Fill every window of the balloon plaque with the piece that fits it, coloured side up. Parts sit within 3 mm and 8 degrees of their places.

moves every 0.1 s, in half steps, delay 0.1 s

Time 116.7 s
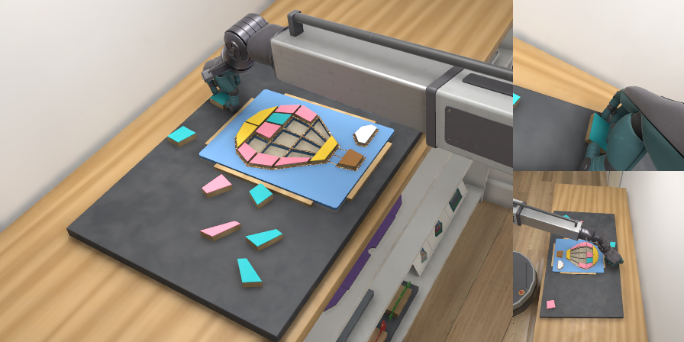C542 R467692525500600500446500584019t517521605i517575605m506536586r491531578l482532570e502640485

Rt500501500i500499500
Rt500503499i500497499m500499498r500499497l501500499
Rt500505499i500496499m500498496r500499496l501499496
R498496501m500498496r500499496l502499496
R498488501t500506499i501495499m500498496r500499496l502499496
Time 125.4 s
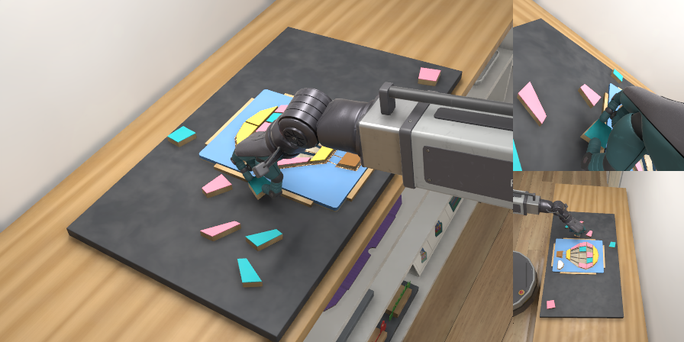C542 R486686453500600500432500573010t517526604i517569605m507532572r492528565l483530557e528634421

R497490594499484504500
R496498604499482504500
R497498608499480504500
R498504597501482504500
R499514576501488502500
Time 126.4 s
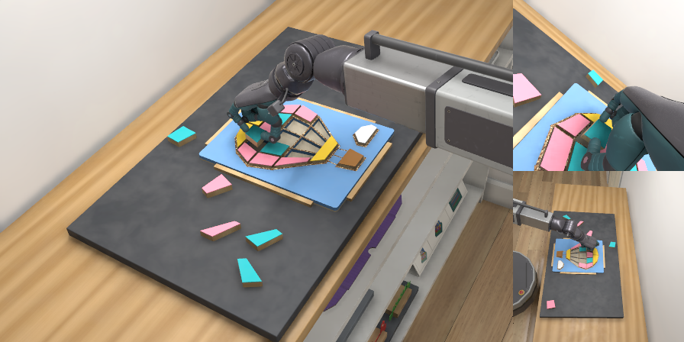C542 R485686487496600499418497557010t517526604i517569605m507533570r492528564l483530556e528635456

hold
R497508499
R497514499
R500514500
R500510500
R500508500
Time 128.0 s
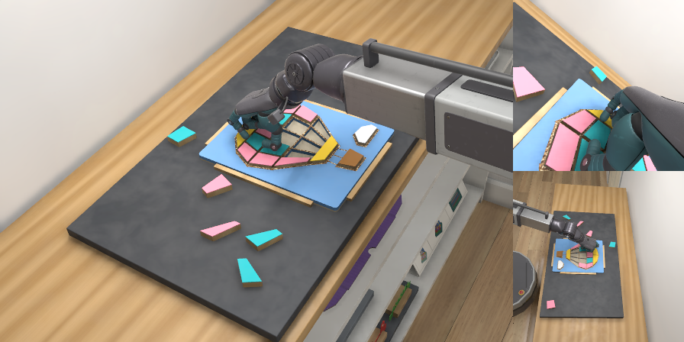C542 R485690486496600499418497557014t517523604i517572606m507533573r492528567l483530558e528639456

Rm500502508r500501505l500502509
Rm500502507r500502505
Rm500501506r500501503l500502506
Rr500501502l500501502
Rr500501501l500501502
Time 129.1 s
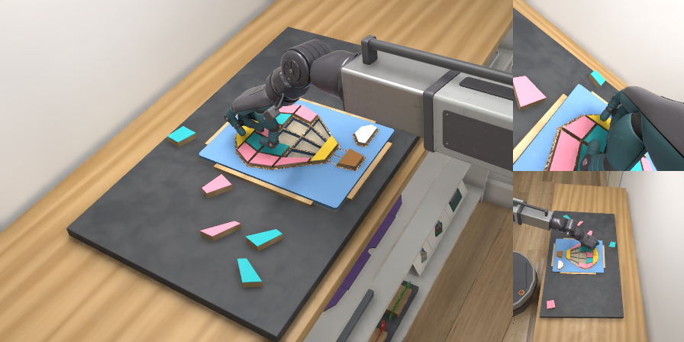C542 R483687483496600499420498560015t517524604i518572606m507536586r492532578l482532570e527636454

R446498425501530496500
R442504420501532496500
R444506424499532496500
R454516437499528496500
R466524454499520498500
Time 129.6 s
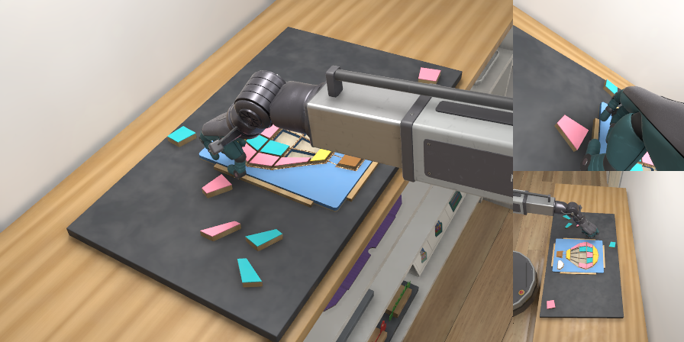C542 R470686464500600500440500580015t517524604i518572606m507536586r492532578l482532570e512634433

R482518476500510500500
R494506494500504500500
hold
hold
R500514500
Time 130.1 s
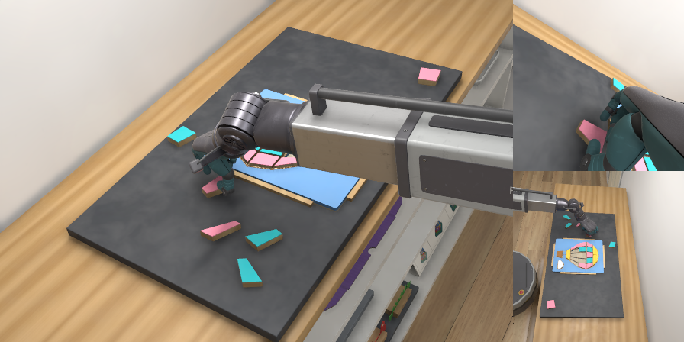C542 R466689460500600500446500584015t517524604i518572606m507536586r492532578l482532570e506637426

R500526500
R501526502
R501518502
hold
R498502501
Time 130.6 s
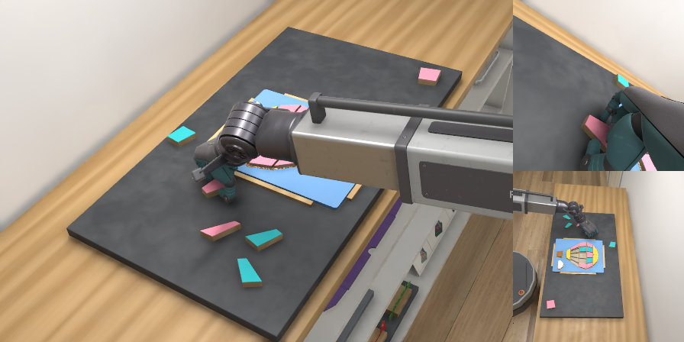C542 R467694460500600500445500584015t517524604i518572606m507536586r492532578l482532570e506641426

Rt500501500i500498500
Rt500505500i500495500
hold
Ri500495499
Rt500502500i501495499
Rt500499499i501498499
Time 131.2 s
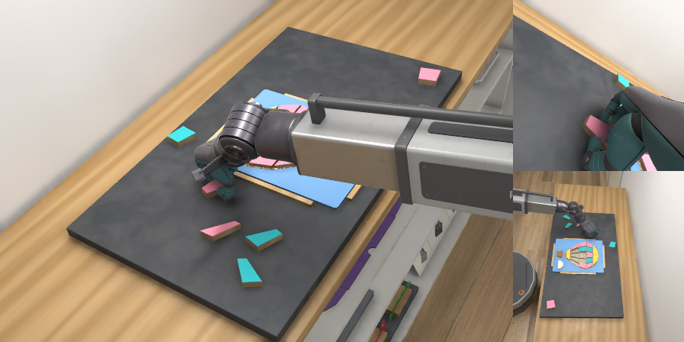C542 R466694460500600500445500584008t517528605i518567606m507536586r492532578l482532570e506641426

Rt500502498i501496498m500499497r500499496l501500497
Rt500503498m500498496l502499496
Rt500506498i500495498m500498496r500499496
R501496502m500498496r500499496l502499496
R501488502i501494498m500498496r500499496l501499496
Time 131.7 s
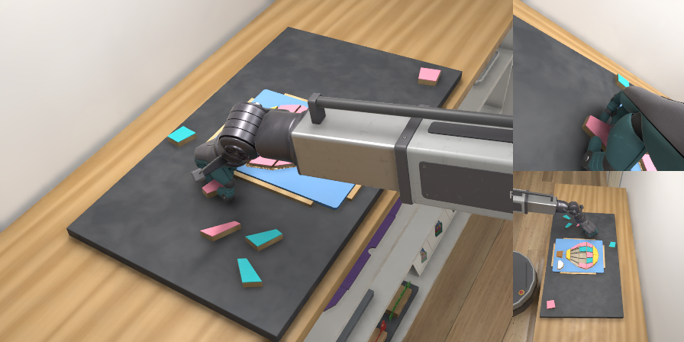C542 R466694460500600500445500584007t517528604i518566605m507534582r492531574l483531566e506641426

R498476501m500499496r500499496l501499496
R498470501m500499496r500499496l501499496
R500480500t501504498m500499496r500499496l501500497
Rm500499496r500499496l501500497
Rm500499496r500499496
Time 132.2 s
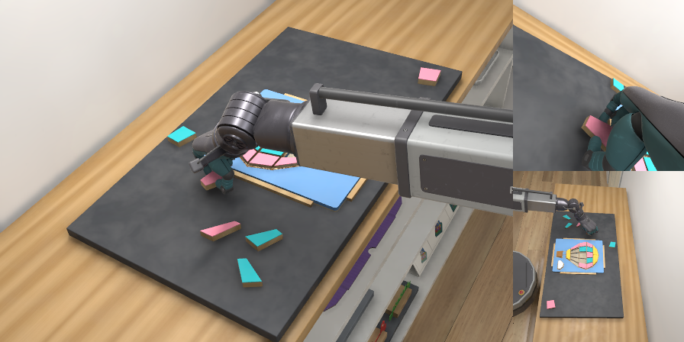C542 R466689460500600500445500584005t518528604i518566605m507532576r492529569l484530560e506637426

R499500503m500500497r500499496l500501498
R501500504500498500500
R513494508498484501500m500501498r499500497
R526490517498466501500
R539488523499450498500
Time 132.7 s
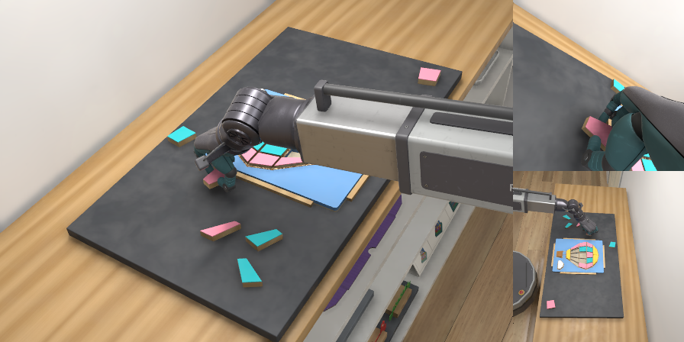C542 R468688461500600500439500579005t518528604i518565605m507532572r492528565l483531557e508636427

R547490527499438498500t499504498m500500498r500501498
R550492530498434501500
R550496530498432501500
R550500530500434500500
R550500530499434498500
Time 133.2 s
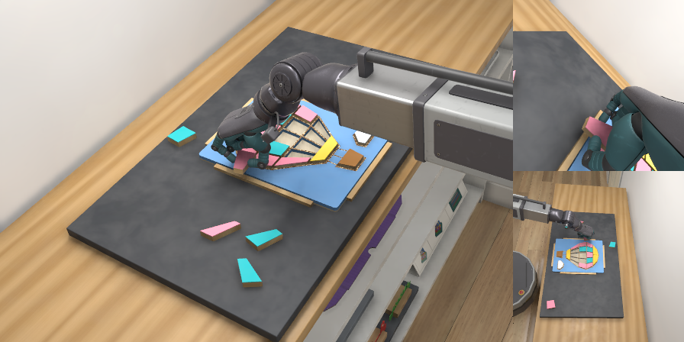C542 R480686467501600500406501535005t518529604i518565605m507532570r492529564l483531557e524634443

R552500530497432499500
R549500528497432499500
R549500528499434498500
R549500528499434498500
R549502528499432498500
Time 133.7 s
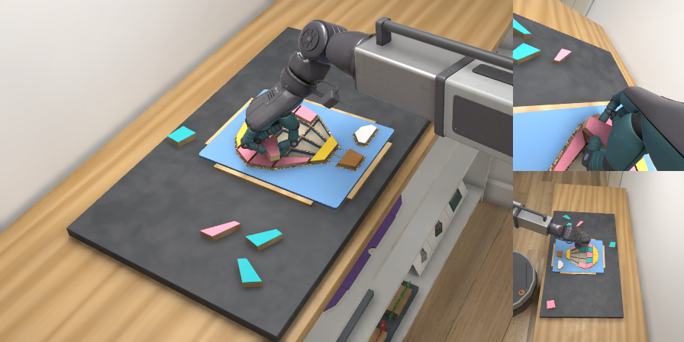C542 R494686475502600501403502476005t518529604i518565605m507532570r492529564l483531557e534634463

R549502528499432498500
R549506528499432498500
R548508526499436496500
R541512522499446496500
R528512516499460496500
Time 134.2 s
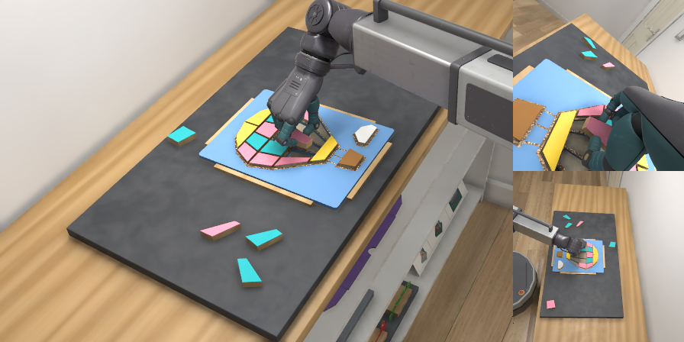C542 R506687482501600502432502427005t518529604i518565605m507532570r492529564l483531557e536635481

R516508510501478497500
hold
R500500500499500498500
hold
hold
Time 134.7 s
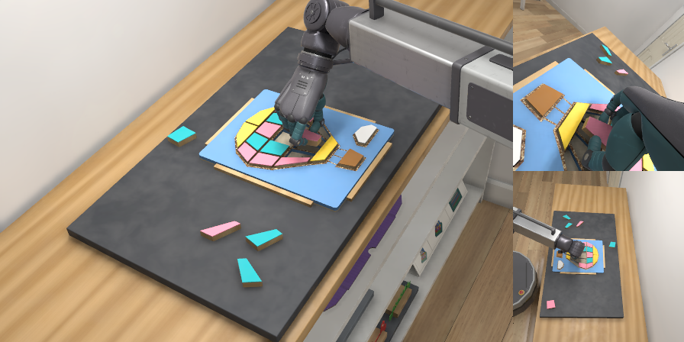C542 R509688483501600502443502418005t518529604i518565605m507532570r492529564l483531557e535636486

R499508498499506498500
R499514498500512500500
R499514498
R500512500
R500510500
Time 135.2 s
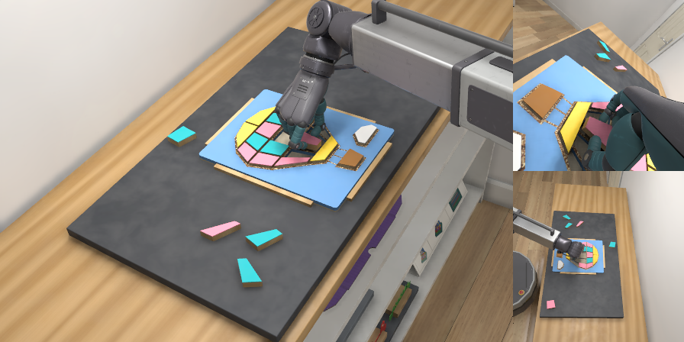C542 R509691483502600502438502421005t518529604i518565605m507532570r492529564l483531557e536638485

R500510500t500503498i500496499
Rt500501499i500499499r500500499l501500500
Rt500499500i500501500r500500499l500500499
Rr499500500l500500501
Rt500498500r499500500l500500501
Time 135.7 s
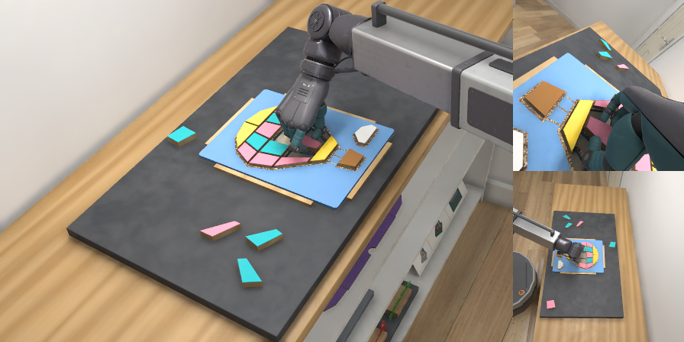C542 R510692483502600502438502421006t518528604i518567605m507532570r492529564l483531556e536639485

R498500501i500501500r500500501
Rt500496500i500503500r501500500
Rt500497500m500500502r500500501l500500502
Rt499499500m500502508r499501505l500500505
Ri499501500m500503510r499501506l500501509
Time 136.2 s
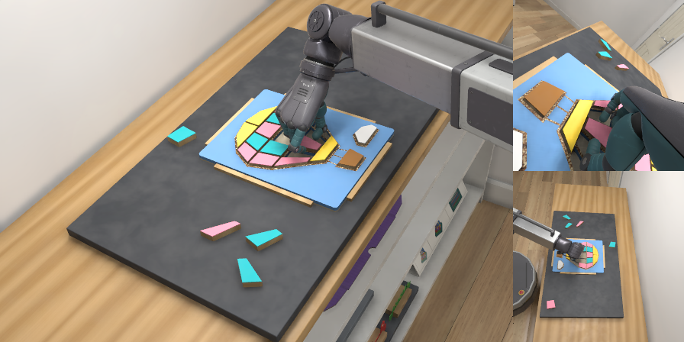C542 R510692483502600502438502421012t518524604i518570605m507532571r492529566l482531558e536639485

Rm500502509l500500506
Rm499502508r500501503l500500506
Rr500501503l500500505
Rm500501505r500501503
Rm500501503r500501503
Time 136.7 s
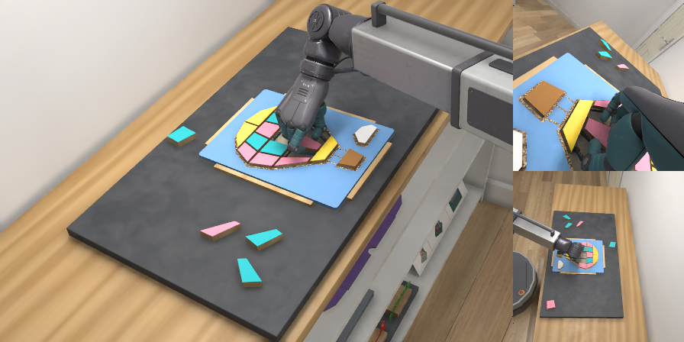C542 R510692483502600502438502421013t517525604i517570605m506535584r492531574l482531567e536639485

R498498501r500501503l500501502
R498486501m500501501
R496472495500498500500t500502500i500498500l500501502
R479470475500486500500i500499500
R461476450500470500500t501503499i501496499m500500499r500499499l501501500
R441486429500456500500t500501500i500498500m500500501r500499500l500501501
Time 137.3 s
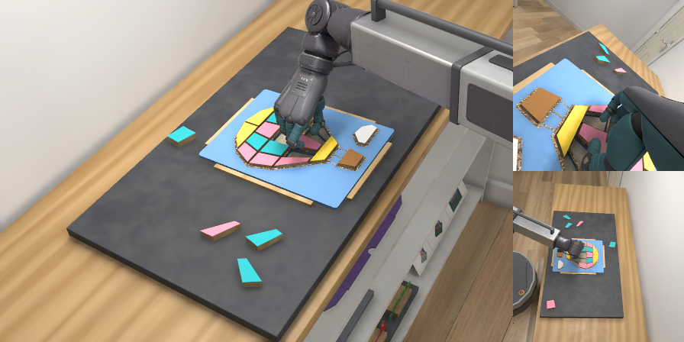C542 R508688481501600502441502419012t517526604i517569606m506536586r492532578l482532570e534636484

R430492413498448501500t500502500i500499500m500500501
R424498407497444499500t500502499i500498499m500499500r500500499l501500500
R423502405497444499500t501500500i500498500m500501500r499500500l501500501
R424504407496444501500t500499500i500499500
R424504407496444501500t500502500i500497499m500500499r500500499l500500499
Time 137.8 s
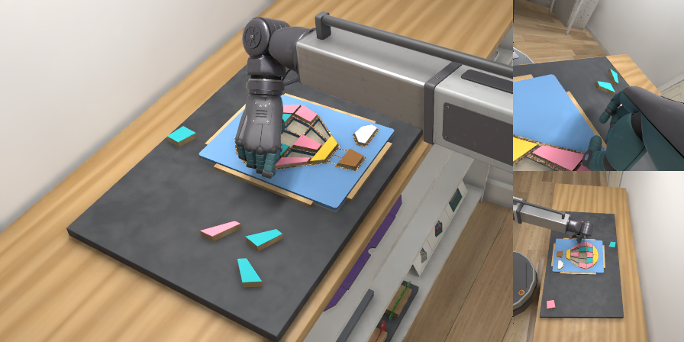C542 R491686459501600502483502402007t517529603i518566605m507536586r492531578l482532570e508634468

R424504407496444501500t500501500i500499500m500500501r500500499l500500501
R427508410497446499500i500501500
R441514427497456499500i500501500m500500501l501500501
R458518448498468501500
R476514472498482501500
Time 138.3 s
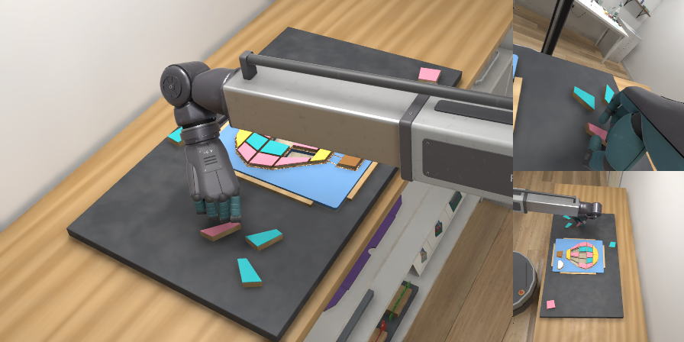C542 R472688436501600501531500405007t518529604i518566605m507536587r491531578l481532571e480636448

hold
hold
hold
hold
R501512502
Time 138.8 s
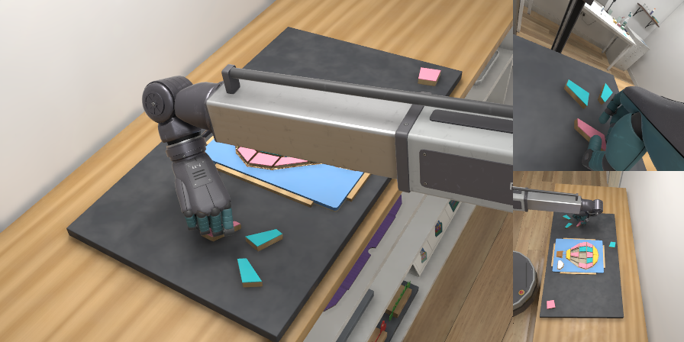C542 R469690432501600500538500408007t518529604i518566605m507536587r491531578l482532570e476638444

R503524503
R503524501
R501516502
R498508501
hold
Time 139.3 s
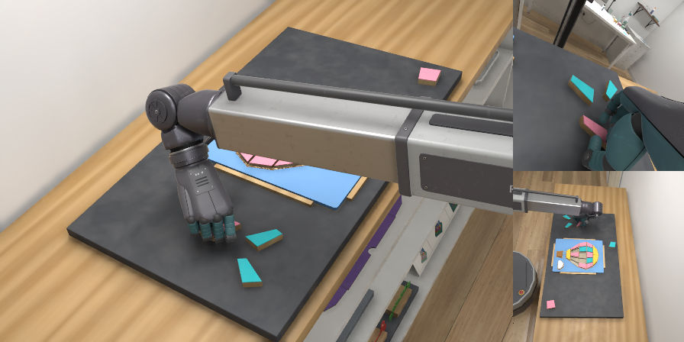C542 R469694432501600500538500407007t518529604i518566605m507536587r491531578l482532570e476642444

hold
R501500502t500503500i500497500
Rt500505500i501496500
Ri501496499
Ri501495499
Rt500501500i500498500
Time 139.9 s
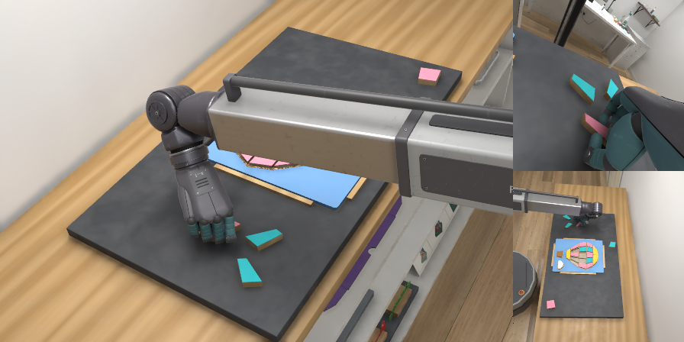C542 R469694433500600500538500407001t518533604i519563605m507536587r491531578l482532570e476642444

Rt500499499i500498499m500500499l501500500
Rt500502498i500496498m500498496r500499496l501500497
Rl502499496
R500496500t501505498i501495498m500498496r500499496
R500490500t500505498m500498496r500499496l502500496
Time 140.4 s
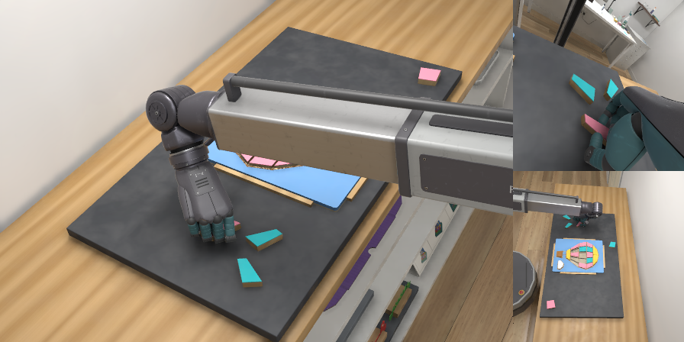C542 R469694433500600500538500407000t518533604i519561604m507535584r491531575l482531568e476642444

R500482500m500498496r500499496l501499496
R499472503m500499496r500499496l501499496
R499474503m500499496r500499496l501500496
R501486502m500499496r500499496l501500497
Rm500499496r500499496l501500497
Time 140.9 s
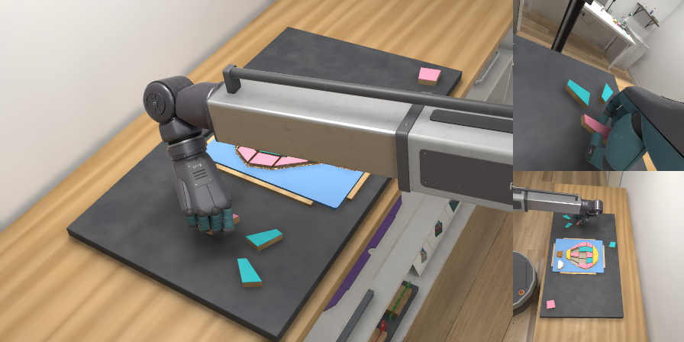C542 R469689433500600500538500407000t518534604i519561604m507533578r492529571l483530562e476638444

Rm500499496r500499496l500500498
hold
R508498512500508500500m500500497r500500497l500501499
R526492534500524500500
R542488558501540502500
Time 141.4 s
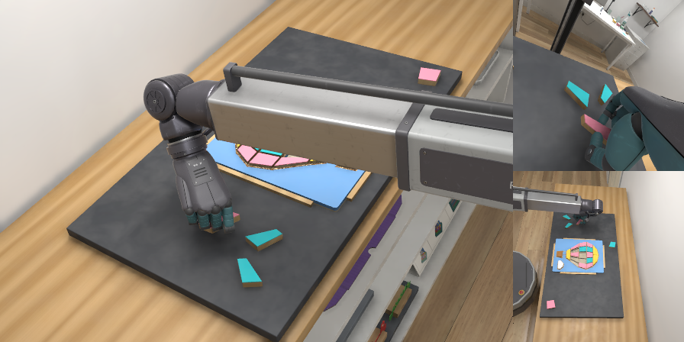C542 R470689433501600500536500407000t517534604i519561604m507531573r492528566l483530558e477637445

R556486574503552501500m500501498r500501497l501500500
R563490583502560499500
R565496584502562499500
R563500585500562500500
R563500585502560499500
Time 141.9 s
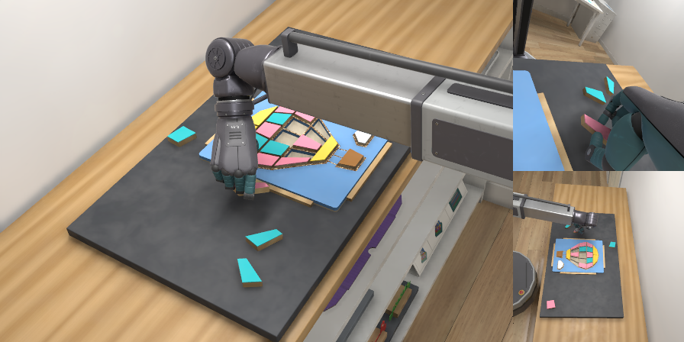C542 R484686451500600501491501400000t517534604i519561604m507532570r492529564l483531557e501635463

R563500585502560499500
R565498584502562499500
R565500584502562499500
R563500583501560497500
R563502583501562497500
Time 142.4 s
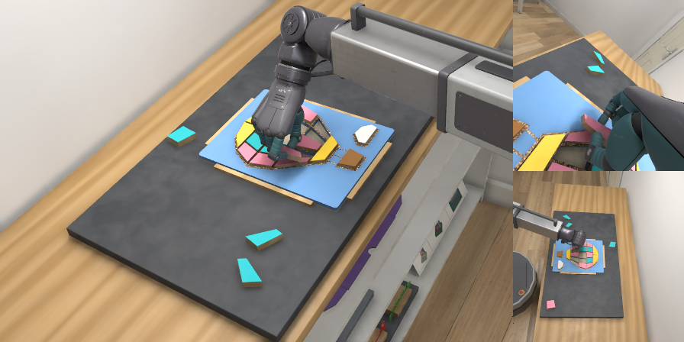C542 R501686473501600501439501421000t517534604i519561604m507532570r492529564l483531557e529634477

R561506583503560497500
R556510574504554499500
R542512558502542499500
R527510538502528499500
hold
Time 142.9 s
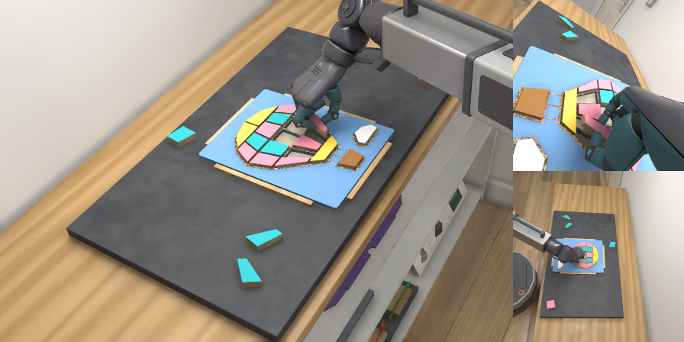C542 R516688493502600500409502460000t517534604i519561604m507532570r492529564l483531557e549636486

hold
R497500499
hold
R500504500
R497512499
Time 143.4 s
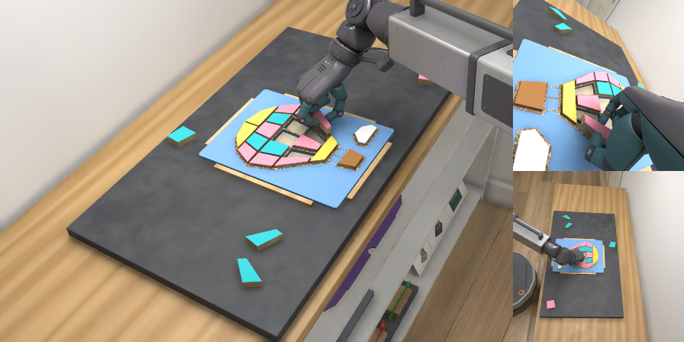C542 R517688495503600501407503464000t517534604i519561604m507532570r492529564l483531557e551636486

R497514499
R497512499
R498510501
R498510501
R498508501t500502499i500497499r500500499
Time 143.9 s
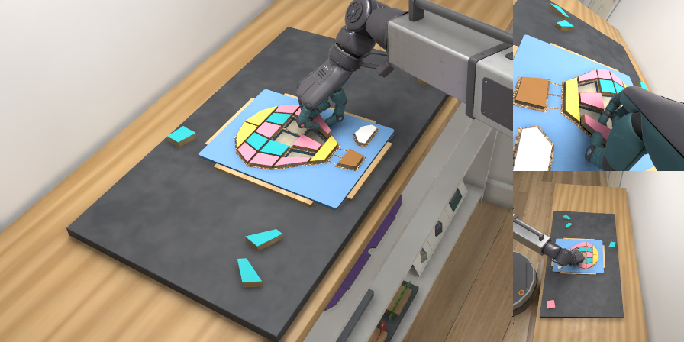C542 R517691495503600501407503464000t517534604i519561604m507532570r492529564l483531557e551638486

Rt500499500i500501500r500500501
Rr499500500
Rt500499500r500500499
Rt500499500i500501500r500500499
Rt500498500
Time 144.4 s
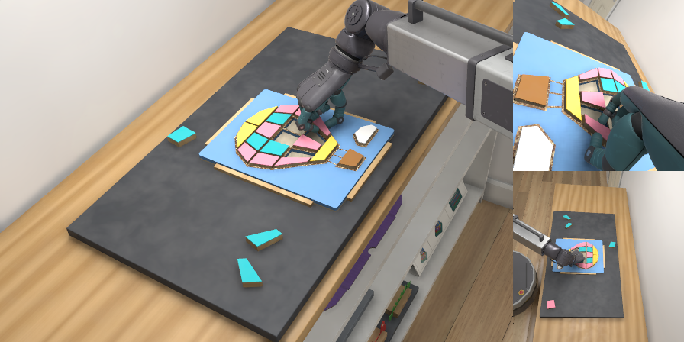C542 R517692495503600501407503464000t517533604i519562605m507532570r492529565l483531557e551639486

Rt500497500i499503500
Rm500500502r500500501l500500501
Rt500499500m500501508r499501505l499500505
Rm500502509r499501505l500499507
Rm500501505l500501509
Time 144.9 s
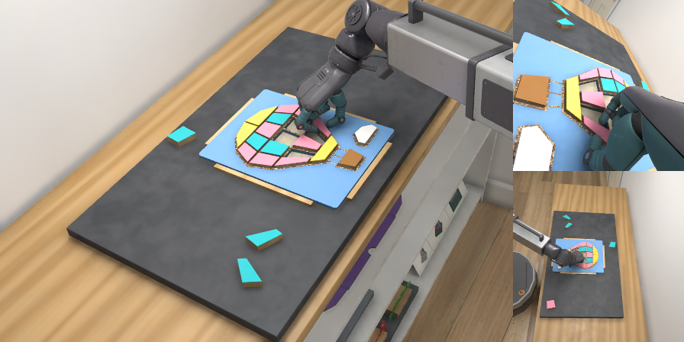C542 R517692495503600501407503464004t518530604i518565605m507533573r492529567l483531558e551639486

Ri500499500m500500507r500501503l500501505
Rm500501506r500501503l500501503
Rr500501503l500501502
Rm499501503r500501503l500501502
R500492500t500497500i500504500m499501503r500501503l500501502
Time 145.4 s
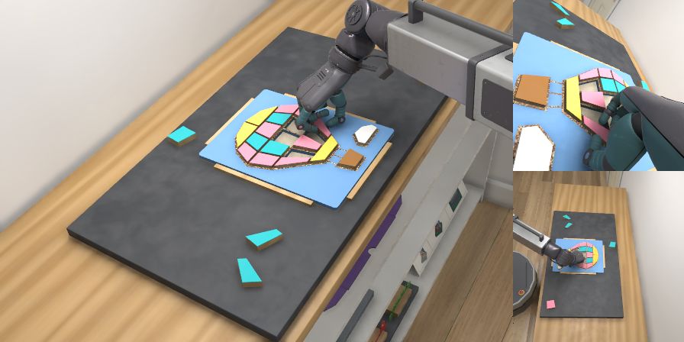C542 R517692495503600501407503464004t518530604i518565605m507534583r492531574l482531566e551639486

R500476500t500493501i499507500l500501502
R491470484500494500500t499491501i499510500m500502502r500500502l500501504
R477476455500482500500t498490502i498510500
R465484425498470501500i499507500l500500502
R456486403498460501500
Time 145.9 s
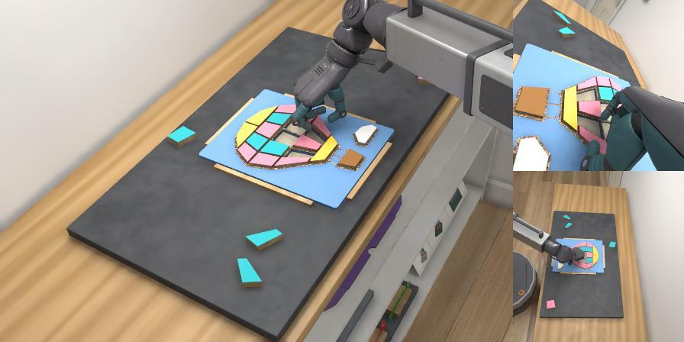C542 R515687491503600501409503459019t517521605i517575605m506536587r492531578l482532570e549635483

R450490392498456501500t500499500
R447496389498454501500
R447502387498454501500
R447502387498454501500
R448502386498452501500
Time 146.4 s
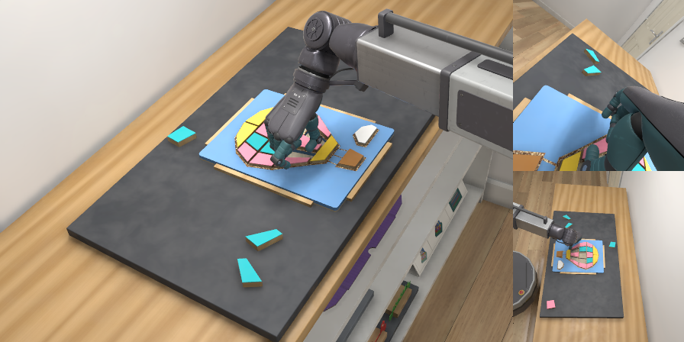C542 R503686463502600502431503428024t516518606i516578605m506536587r492531578l482532570e533633466

R449502388496452501500
R447502389496454501500
R447502387496454501500
R447506387498454501500
R447510389498454501500
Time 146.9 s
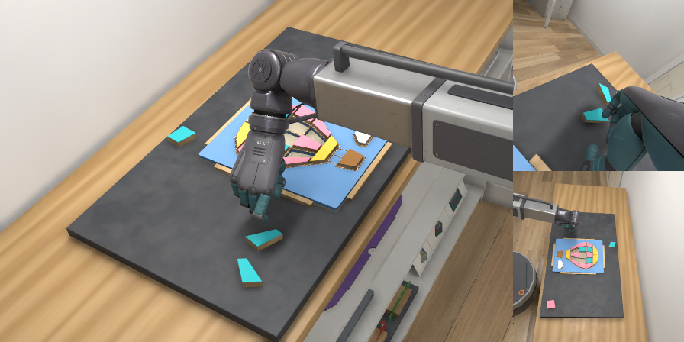C542 R490686434501600501467501406024t516518606i516578605m506536587r492531578l482532570e514634445

R453514402496458501500
R464516421496468501500
R478514450498480501500
R489508480
R497502497498498501500
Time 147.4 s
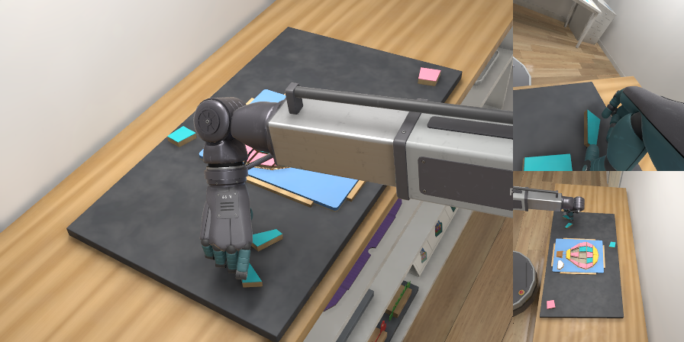C542 R479689411500600501498501400024t516518606i516578605m506536587r492531578l482532570e497637427

hold
hold
R499510504
R499518504
R499516503
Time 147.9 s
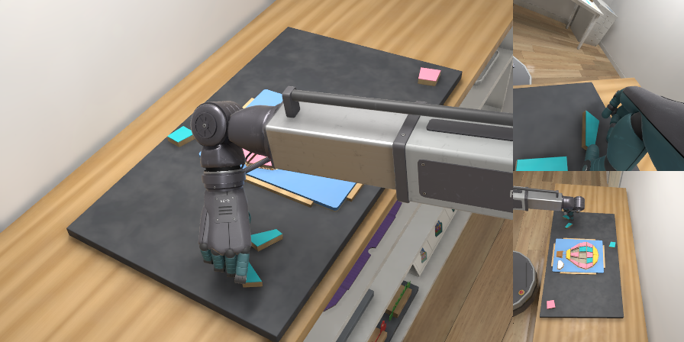C542 R479690410500600500499500400024t516518606i516578605m506536587r492531578l482532570e497638427

R501510502
hold
hold
Rt501502499
Rt501504498
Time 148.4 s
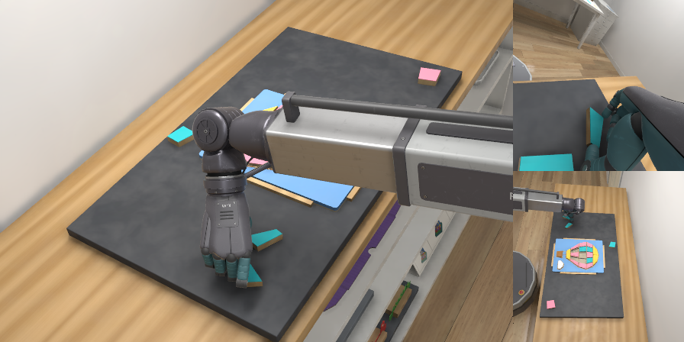C542 R479692411500600500499500400024t516518606i516578605m506536587r492531578l482532570e497640427

Rt501504498
Rt501504498
Rt500501500
Rt500502500i501496499m500499499r500500499l501500499
Rt500504500i501494499m500498496r500499496l502499496
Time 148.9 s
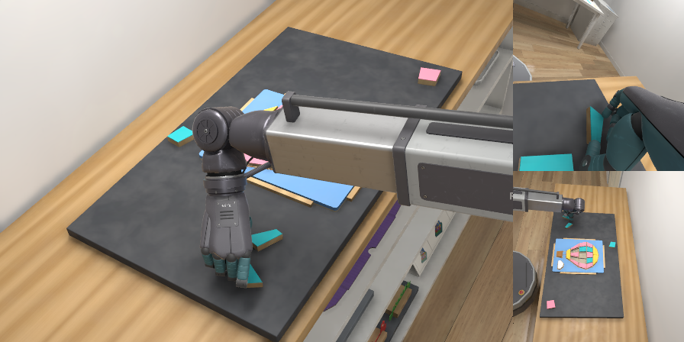C542 R479692411500600500499500400020t517522604i516579605m506536587r492531578l482532570e497640427

Rt500505499i501494499
Rm500498496r500499496l502499496
R498496501m500498496r500499496l501499496
R498488501m500498496r500499496l501499496
R499478503i500495499m500499496r500499496l501499496
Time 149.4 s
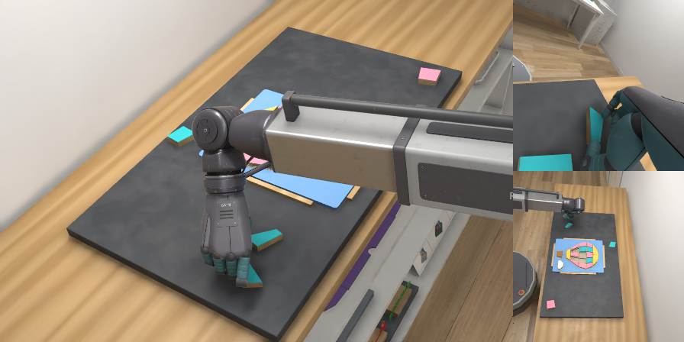C542 R479692411500600500499500400017t517523605i517577605m506533581r492530573l483531564e497640427

R501470502m501499496r500499496l501500496
R501478502m501499496r500499496
Rm500499496r500499496
Rm500499496r500499496l500500498
hold
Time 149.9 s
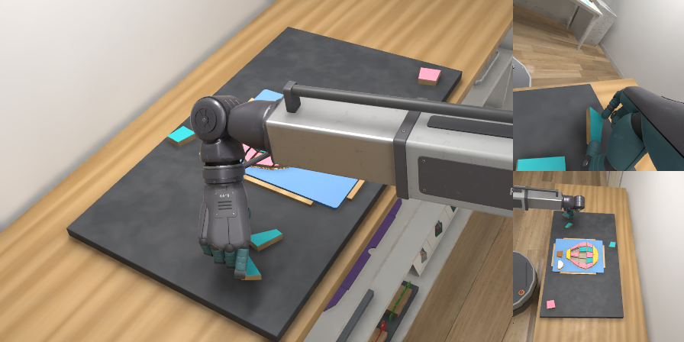C542 R479687411500600500499500400016t517523605i516577605m507532574r492528567l484530558e497635427

R499500504500502500500m500500497r500500497l500501499
R506496519500516500500
R515490539500534500500
R524488555499550498500m500501498r499501498
R528488567497560499500
R530492572500564500500
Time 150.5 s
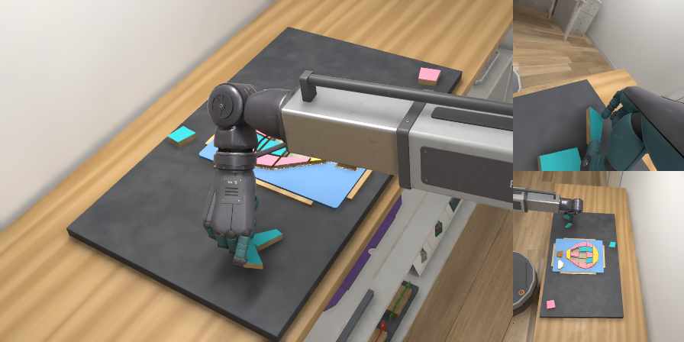C542 R482686417501600500478500402016t517523605i516577605m507532571r492528565l483531557e504634432

R530496572500566500500
R530498572500566500500
R530498572500566500500
R529500570500564500500
R529500570500564500500
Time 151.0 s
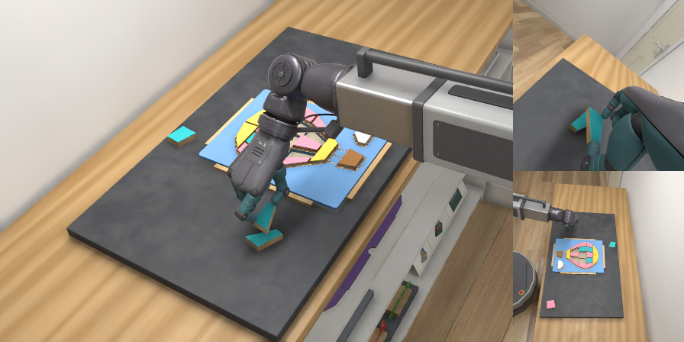C542 R489684436500600498427499431017t517523605i516577605m507532570r492529565l483531557e525633442

R529500570500564500500
R529500570501564497500
R529500570501564497500
R529500570502566499500
R529502570503566501500
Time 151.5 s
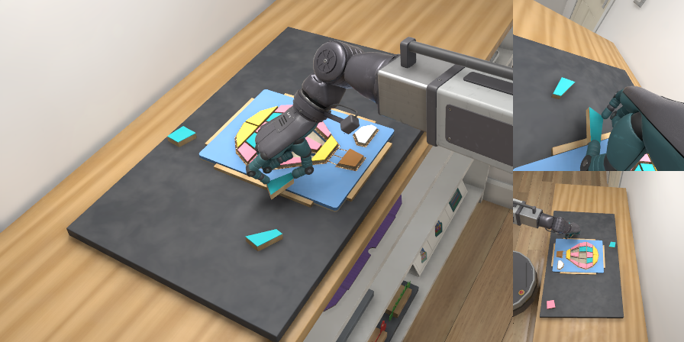C542 R497684454500600497402499483016t517523605i516577605m507532570r492529565l483531557e540633446

R529504570500566500500
R529506570500564500500
R528510567502562499500
R522512556502552499500
R515510541502538499500
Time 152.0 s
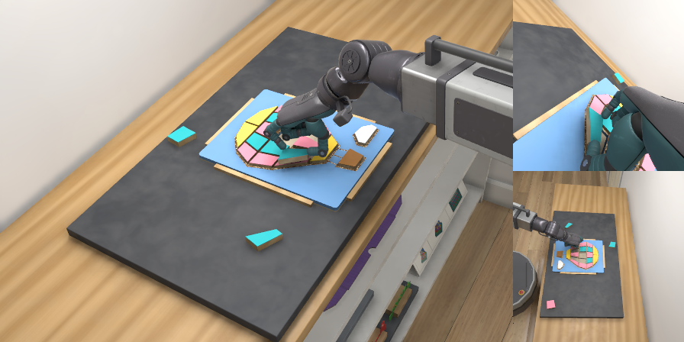C542 R505685472497600497408498540016t517523605i516577605m507532570r492529565l483531557e549634447

R507506523502520499500
hold
hold
R498502501502500499500
hold
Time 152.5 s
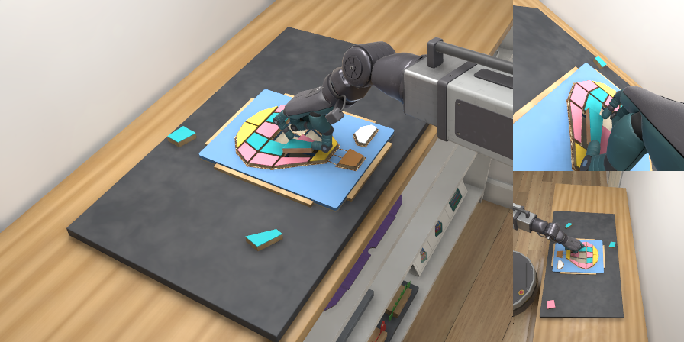C542 R507687478496600498417498556016t517523605i516577605m507532570r492529565l483531557e549635447

hold
R500506500
R499512498499500498500
R499514498
R498512501
